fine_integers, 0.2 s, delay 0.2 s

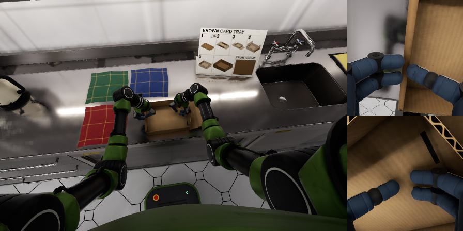R 587 -113 6, -10 16 -98, -47 -88 -10, 12, tips 0 -15 130, 12 14 130, -12 14 130. L 554 92 61, 0 3 -100, 0 -100 -3, 3, tips 0 10 129, 12 -10 131, -12 -10 131. Base. Camera 98 -9 873, 48 -7 -88, -15 -99 0
58739,-11285,578,-29135,7190,2095,1230,0,-1518,12958,1152,1410,13050,-1152,1434,13047,55437,9176,6085,-31079,69,34,274,0,1029,12948,1151,-956,13066,-1152,-953,13069,0,0,0

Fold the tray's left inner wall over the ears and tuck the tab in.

58523,-11253,-16,-29069,7162,2251,1541,0,-1544,12986,1152,2075,13546,-1151,1446,13040,55551,9115,5798,-31100,70,43,0,0,166,12542,1151,-251,12812,-1151,-247,12815,0,0,0
